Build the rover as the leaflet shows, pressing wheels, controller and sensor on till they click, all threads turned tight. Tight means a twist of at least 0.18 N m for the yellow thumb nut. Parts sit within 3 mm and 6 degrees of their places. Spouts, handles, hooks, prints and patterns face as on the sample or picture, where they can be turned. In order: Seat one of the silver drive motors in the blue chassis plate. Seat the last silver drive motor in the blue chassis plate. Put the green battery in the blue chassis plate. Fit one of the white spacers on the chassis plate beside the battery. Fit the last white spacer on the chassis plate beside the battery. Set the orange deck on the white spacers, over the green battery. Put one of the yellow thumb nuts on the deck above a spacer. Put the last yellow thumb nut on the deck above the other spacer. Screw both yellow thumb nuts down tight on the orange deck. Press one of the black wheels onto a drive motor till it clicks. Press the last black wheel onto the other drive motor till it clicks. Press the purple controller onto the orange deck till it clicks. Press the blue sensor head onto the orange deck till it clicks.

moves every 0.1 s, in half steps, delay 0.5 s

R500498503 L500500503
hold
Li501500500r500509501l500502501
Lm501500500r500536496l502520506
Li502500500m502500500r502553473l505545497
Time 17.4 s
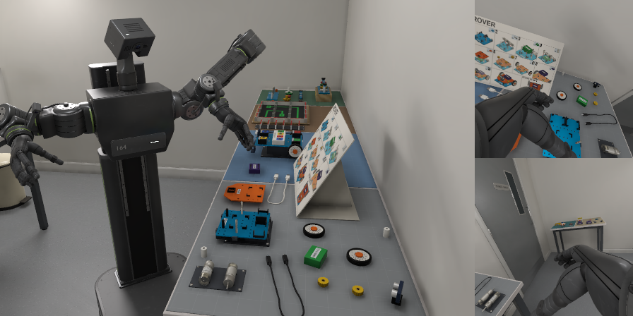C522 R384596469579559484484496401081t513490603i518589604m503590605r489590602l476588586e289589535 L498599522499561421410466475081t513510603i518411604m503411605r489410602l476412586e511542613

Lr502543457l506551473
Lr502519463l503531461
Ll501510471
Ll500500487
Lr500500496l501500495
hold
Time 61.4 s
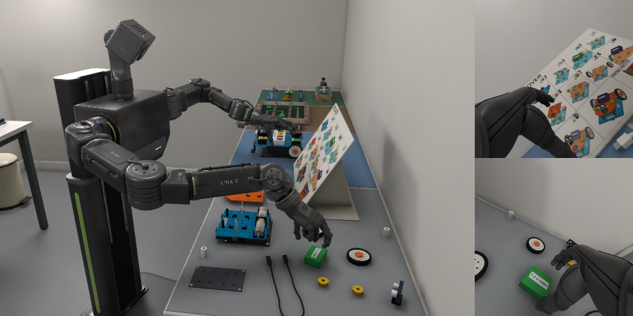C522 R546645463511599509586495450059t513504605i520575605m505575605r491534555l482533550e446601457 L543626605554582483421557525081t513511603i520411604m505411605r491467556l482468550e457596680

R497522500
R497512500
hold
hold
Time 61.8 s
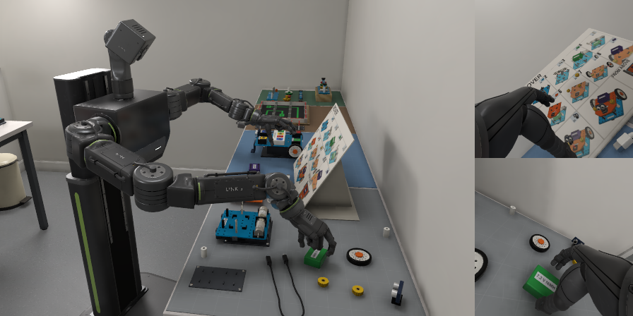C522 R549652464511599510586496450059t513504605i520575605m505575605r491534555l482533550e448604460 L543626605554583483421556524081t513511603i520411604m505411605r491467556l482468550e457596680

Rt500503500i500497500m500497500
Rt500509500i500492500m500492500
Rt500512500i500488500m500488500
Rt500511500i500489500m500489500
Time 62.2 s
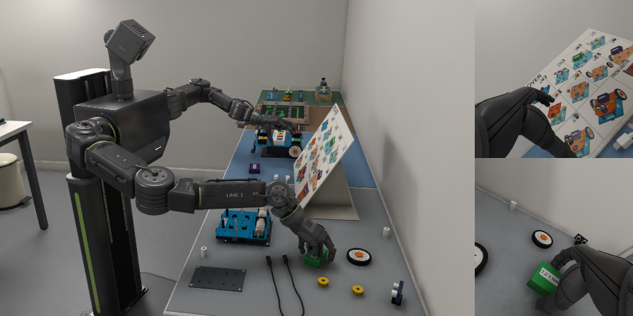C522 R549656464512599510586495449059t513504605i520575605m505575605r491534555l482533550e449607461 L543626605554582483421557525081t513511603i520411604m505411605r491467556l482468550e457596680

Rt500503500i500499500m500499500
Rt501511498i499497499m500497498r500500498l501500499
Rt501520496i499493498m499493497l501500498
Rt501521495i499490498m499490497r500500497
Rt501522495i499487498m500488497l501500498
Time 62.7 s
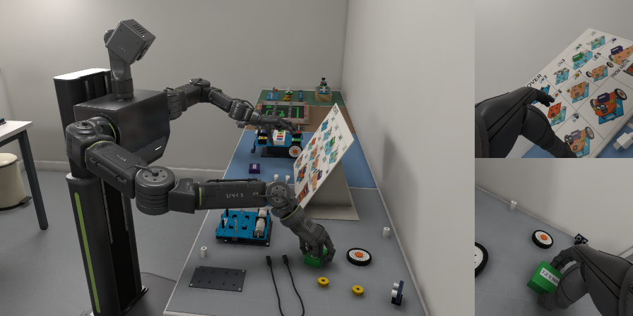C522 R549656464512599510586495449048t513509605i520569605m505569605r491534555l482533550e449607462 L543626605554583483421556525081t513511603i520411604m505411605r491467556l482468550e457596680

Rr500500498l501500498
Rm500488497r500500498
Rr500500498l500500498
hold
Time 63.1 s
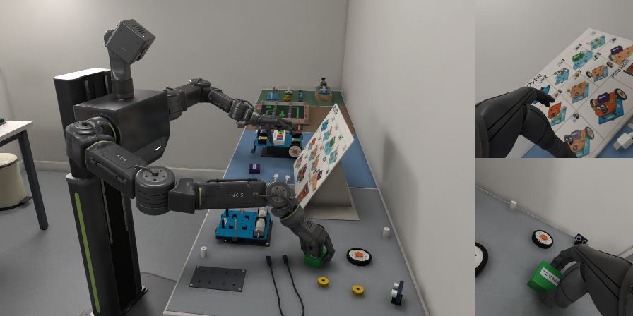C522 R549656464512599510586495449040t513513604i520566605m506566605r491534554l482533549e449607462 L543626605554583483421556525081t513511603i520411604m505411605r491467556l482468550e457596680

Rr500500498l500500498
hold
R494482502499498498500
R491454504496496495500r500501498l500501499
R474432515493494488500
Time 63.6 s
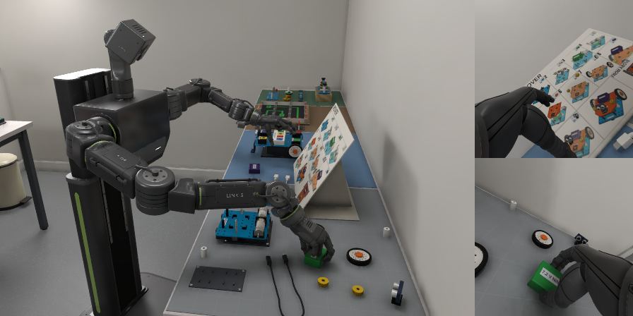C522 R549656464512599510586495449039t513514604i520565605m506565605r492534551l482533545e449607462 L543626605554583483421556525081t513511603i520411604m505411605r491467556l482468550e457596680

R445424534488490477500e443476438
R420430553486486471500e423484428
R402438566486482468500e416490431
R396448571490480473500e424498445
R394454572493480480500e432496456
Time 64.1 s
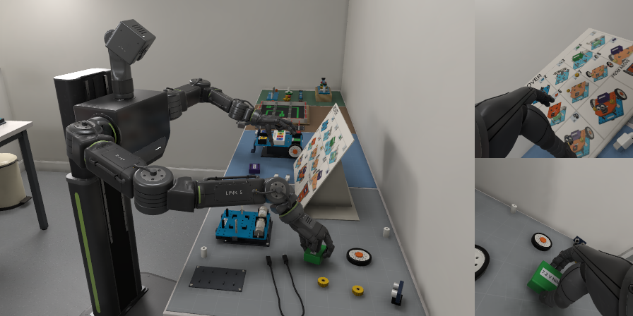C522 R549652464513599509586493450039t513514604i520565605m505565605r492534548l482534544e448606460 L543626605554583483421556525081t513511603i520411604m505411605r491467556l482468550e457596680

R395456574496482488500e441492464
R397458572500482497500e451482472
R397462572503482508500
R396472571506480518500
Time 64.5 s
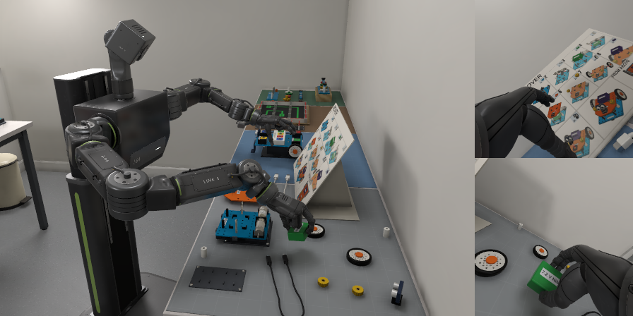C522 R537641473529596502587474459039t513514605i519565605m505565605r492534548l482534543e436603449 L543626605554582483421557525081t513511603i520411604m505411605r491467556l482468550e457596680

R403498568506480525500
R416538561508480534500t502523494r500501500l500501500
R436566545508484534500
R462580526507486532500e505516504
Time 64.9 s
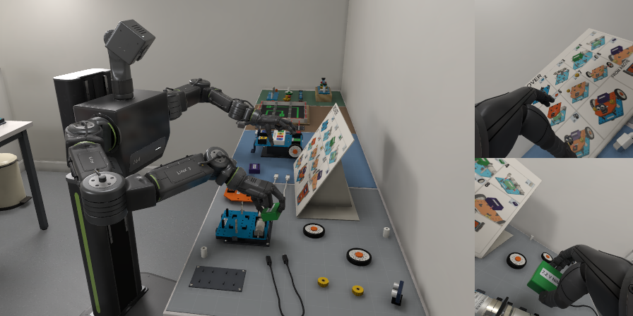C522 R519633485536593503589467469039t513514605i519565605m505565605r492534547l482534543e425602442 L543626605554583483421556525081t513511603i520411604m505411605r491467556l482468550e457596680

R481566512505490524500e506514505
R492540503e505506504
hold
hold
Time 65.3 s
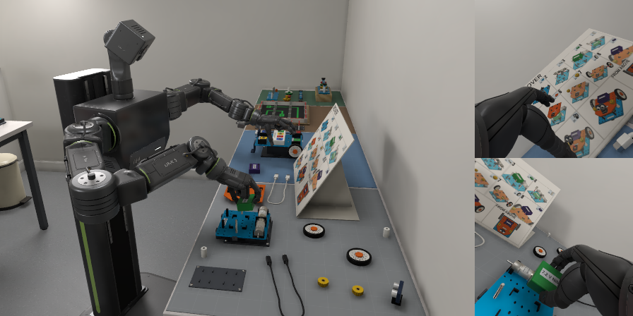C522 R503635497521597509596481478039t513514604i519565605m505565605r492535547l482535543e421600440 L542626605554582483421557525081t513511603i520411604m505411605r491467556l482468550e457596680

hold
R498502501490502503500
R498506501481504504500
R500510503481504504500
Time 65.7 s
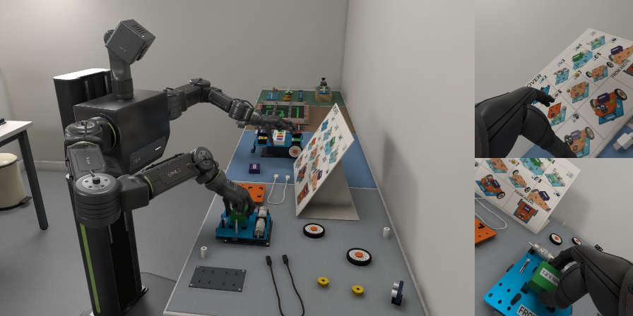C522 R500645499508599513598494483039t513514604i519565605m505565605r492535548l482535543e422602441 L543626605554583483421556525081t513511603i520411604m505411605r491467556l482468550e457596680

R500512503487502502500e523490510
R498508504e516486508
R498504504e511482504
R497504502506500498500
R499504498513500498500
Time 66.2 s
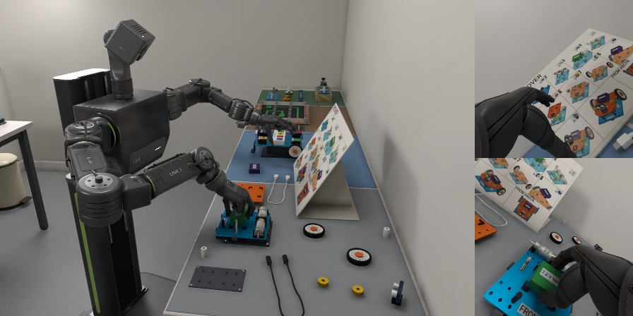C522 R500646499507599510598495483039t513514604i519565605m505565605r492535548l482535543e424602442 L543626605554583483421557525081t513511603i520411604m505411605r491467556l482468550e457596680

R496506495516500498500
R497504492515500496500
hold
R498500497
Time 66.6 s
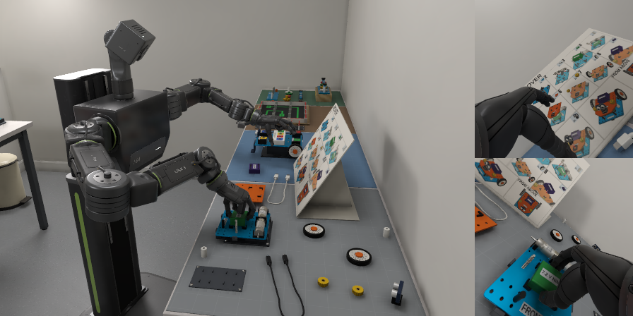C522 R500648500505600502598495482039t513514604i519565605m505565605r492535548l482535543e427600443 L543626605554583483421556525081t513511603i520411604m505411605r491467556l482468550e457596680

hold
hold
R497500500t501512498i500494499m500494499
Rt499500500i500499500m500499500
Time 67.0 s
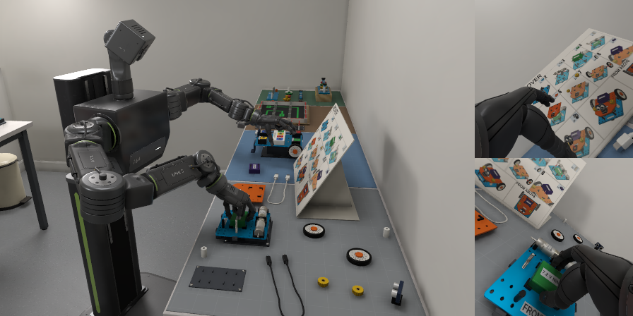C522 R500649499507599510598495482039t512514604i519565605m505565605r492535548l482535543e424601442 L543626605554583483421556525081t513511603i520411604m505411605r491467556l482468550e457596680

Rt500499500i500501500m500501500
Rt500499500i500502500m500502500
Rt500499500i500502500m500502500
Rt500498500i500503500m500503500
Rt500493500i500506500m500506500r500499502l500500501
Rt500494500i500504500m500504500r500499505l501498503
Rt500497500l500498504
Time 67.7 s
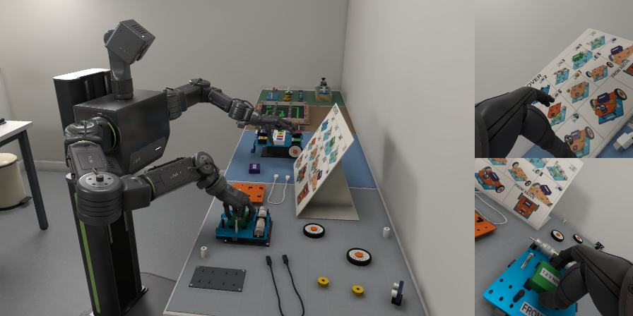C522 R500649499508599512598495482042t512512604i520566605m506566605r492535548l482535543e423601441 L543626605554583483421556525081t513511603i520411604m505411605r491467556l482468550e457596680

Ri500501500m500501500l500499502
R497484500r500500502l500500501
R496460498500496497500l500500501
R489444488497486492500r500500502
R477444472495474486500l500500501
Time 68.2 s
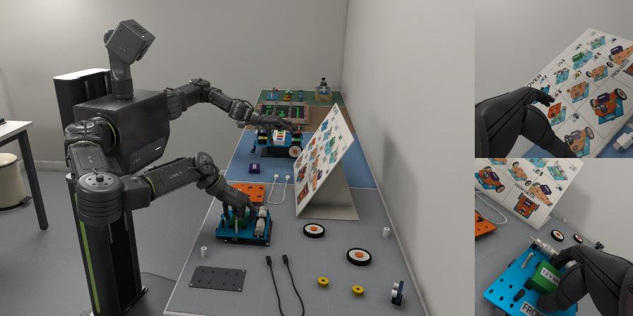C522 R500649499507599512598495482053t512506604i520572605m506572605r492534550l482534544e423601441 L543626605554583483421556525081t513511603i520411604m505411605r491467556l482468550e457596680

R465454456494466482500t500506500i500494500m500494500r500500502l501500503
R455468446496462481500t500512500i500488500m500489500
R452478439494458482500t500504500i500498500m500498500l500500501
R449484436495458486500t501511499i500495500m500496499r500500498l500500499
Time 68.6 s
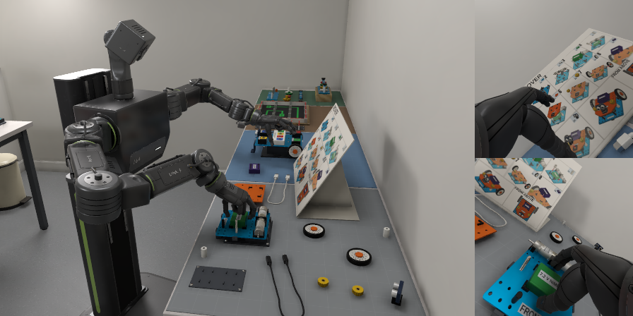C522 R500646499508599512598494483054t512506604i520573605m506573605r492534553l482533547e423600441 L543626605554583483421556525081t513511603i520411604m505411605r491467556l482468550e457596680

R448488434494456489500t500502500i500496500m500496500r499500500l500499500
R448490431495456494500t500503500i500495500l500500501
R448492431494456499500t500502500i500498500m500499500r500500501l500500501
R451496432492456503500t501512498i499495499m499496499r500500498l500501499
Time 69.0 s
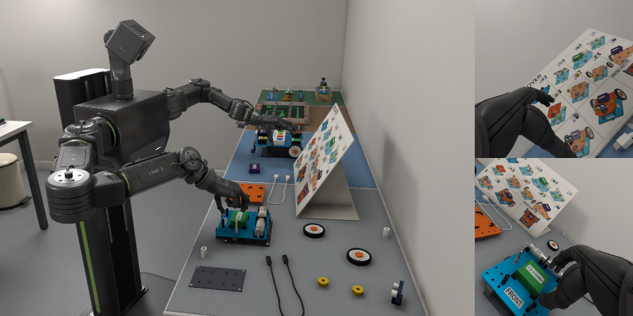C522 R495639493515598511599485500043t512511604i520567605m506567605r492534555l482533550e410597436 L543626605554582483421557525081t513511603i520411604m505411605r491467556l482468550e457596680

R453504438489456508500t500502500i500498500m500498500r501500500l500500499
R457514442487456510500t500497500i500501500m500500501l501500500
R462528453486458511500r500500501l500500501
R473544468486464511500m500501500e508500497
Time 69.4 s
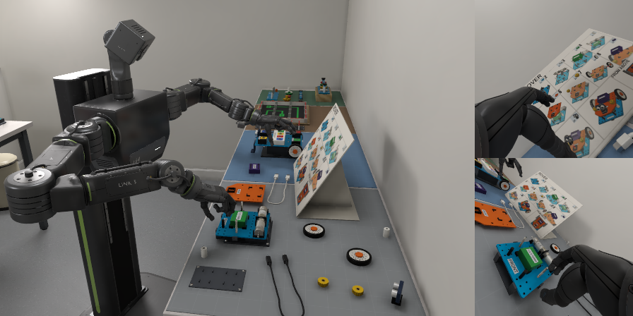C522 R485636480518598512593479529032t513517604i520561605m506562605r491534555l482533550e391595434 L542626605554582483421557525081t513511603i520411604m505411605r491467556l482468550e457596680

R484544482487472510500
R492528493
R496512498
hold
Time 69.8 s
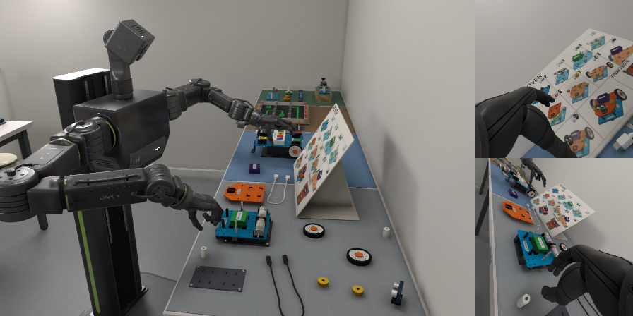C522 R478638469511599510584485553028t513520604i520560605m505561605r492534555l482533550e383594434 L542626605554583483421557525081t513511603i520411604m505411605r491467556l482468550e457596680

hold
hold
R502526516
R504550529
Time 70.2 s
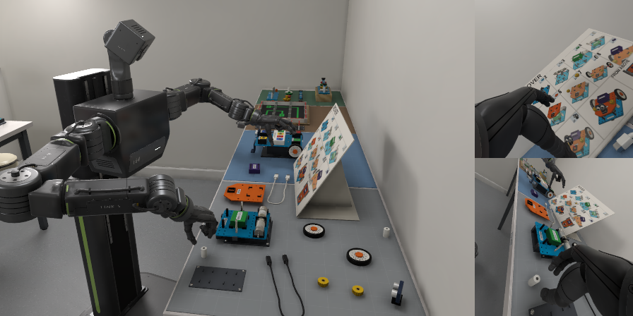C522 R475644466506600505576493565031t513518604i520561605m505561605r492534555l482533550e384595434 L543626605554583483421556525081t513511603i520411604m505411605r491467556l482468550e457596680

R503560528
R501552514
R498536504
R498524501
R498512501
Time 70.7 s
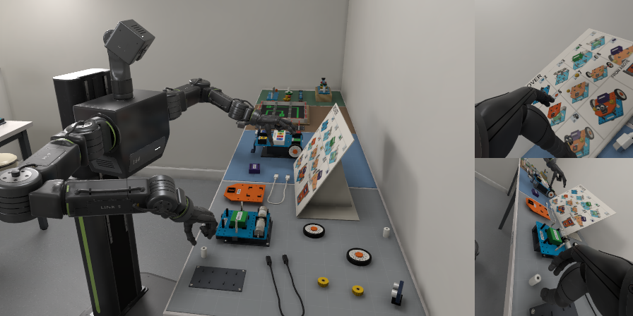C522 R475645466505600504575493565031t513518604i520561605m505561605r492534555l482533550e384595434 L542626605554582483421557525081t513511603i520411604m505411605r491467556l482468550e457596680

hold
hold
Rt500502500i500498500m500497500
Rt500507500i500492500m500492500
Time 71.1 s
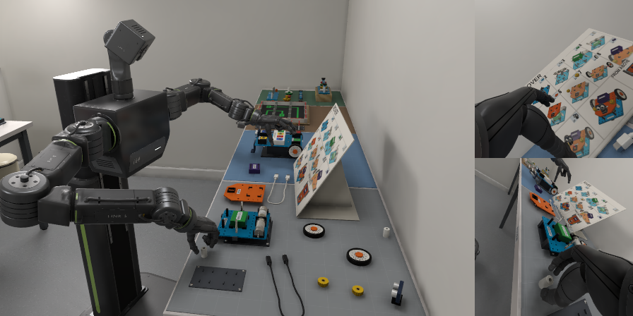C522 R476655470505600504575493565031t513518604i520561605m505561605r492534555l482533550e387597434 L543626605554583483421556525081t513511603i520411604m505411605r491467556l482468550e457596680

Rm500493500
Ri500498499m500498499r500500499l501500499
Rt500499500i500499500m500498500r500499500l501500500
Rt500502500i500496500m500496500r500500501
